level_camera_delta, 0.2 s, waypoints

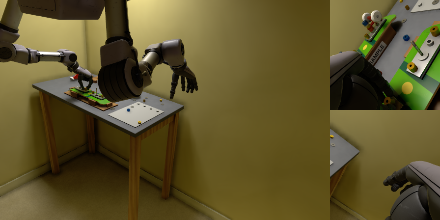R 91 343 916, 0 100 0, 57 0 82, 96, tips 15 -12 123, 26 105 124, 5 106 125, -16 106 122, -40 102 103. L -444 500 1296, -6 99 9, -84 0 -54, 11, tips 15 -33 125, 21 -59 126, 5 -58 125, -12 -41 58, -27 -39 53. Base. Camera 1348, 4 43 90, 100 -8 0

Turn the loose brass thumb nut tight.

R500500500 L501500501501436501506t500503499i500498499m500498499r500500499l500500500
